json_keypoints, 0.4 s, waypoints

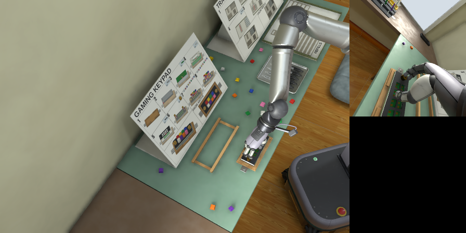R 509 -3 54, -1 -1 -100, 91 41 -1, 40, tips 12 13 104, 20 66 106, 5 66 106, -8 34 55. Base. Camera 816 546 1312, -4 -53 -85, -97 24 -10
{"arm": {"points": [510.7, -2.2, 173.6, 482.0, -15.6, 54.0, 536.7, 9.3, 53.2], "thumb": [12.2, 13.1, 104.3], "index": [20.2, 65.8, 105.6], "middle": [5.0, 66.1, 105.6], "ring": [-8.1, 33.9, 55.4]}, "base": [0.0, 0.0, 0.000]}

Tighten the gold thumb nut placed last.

{"arm": {"points": [508.7, -3.4, 161.4, 480.4, -14.7, 41.5, 536.0, 7.8, 41.3], "thumb": [12.3, 13.2, 104.3], "index": [20.2, 66.2, 105.5], "middle": [5.0, 66.2, 105.4], "ring": [-8.1, 33.9, 55.5]}, "base": [0.1, 0.1, 0.000]}
